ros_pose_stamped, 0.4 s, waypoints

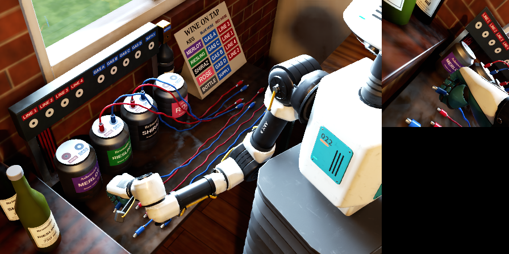R 401 -415 106, -2 -16 -99, 39 -91 14, 9, tips 15 34 124, 22 59 127, 4 58 126, -13 53 123, -27 53 110. Base. Camera 608 303 1187, -38 -58 -72, -85 53 1
pose: {position: {x: 0.4012, y: -0.4154, z: 0.1064}, orientation: {x: 0.977, y: 0.199, z: -0.027, w: 0.075}}
gripper: {position: 0.0094}
thumb: {thumb_x: 0.0147, thumb_y: 0.0342, thumb_z: 0.1244}
index: {index_x: 0.0218, index_y: 0.0591, index_z: 0.1265}
middle: {middle_x: 0.0035, middle_y: 0.0582, middle_z: 0.1256}
ring: {ring_x: -0.0134, ring_y: 0.0530, ring_z: 0.1226}
little: {little_x: -0.0273, little_y: 0.0532, little_z: 0.1096}
base: {forward: 0.0000, left: 0.0000, turn_left: 0.000}

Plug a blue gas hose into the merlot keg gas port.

pose: {position: {x: 0.4058, y: -0.4800, z: 0.1753}, orientation: {x: 0.910, y: 0.278, z: -0.190, w: 0.244}}
gripper: {position: 0.0000}
thumb: {thumb_x: 0.0168, thumb_y: 0.0550, thumb_z: 0.1170}
index: {index_x: 0.0203, index_y: 0.0443, index_z: 0.1212}
middle: {middle_x: 0.0040, middle_y: 0.0527, middle_z: 0.1234}
ring: {ring_x: -0.0129, ring_y: 0.0502, ring_z: 0.1215}
little: {little_x: -0.0271, little_y: 0.0539, little_z: 0.1096}
base: {forward: 0.0001, left: 0.0001, turn_left: 0.000}
